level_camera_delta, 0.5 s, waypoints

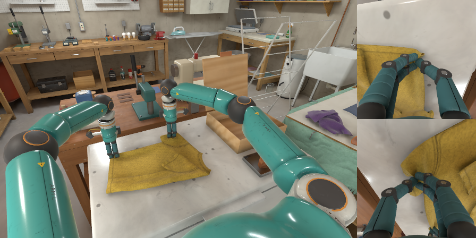R -39 531 714, 0 100 0, 24 0 -97, 0, tips 0 -6 146, 12 5 147, -12 4 147. L -271 546 599, 0 100 0, -25 0 97, 0, tips 0 6 146, 12 -5 147, -12 -5 147. Base. Camera 1424, 0 53 85, 100 0 0

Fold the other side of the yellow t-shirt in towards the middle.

R502488491504500501500t500525486i500480490m500480489 L500498498503500501500t500476486i500517491m500519490
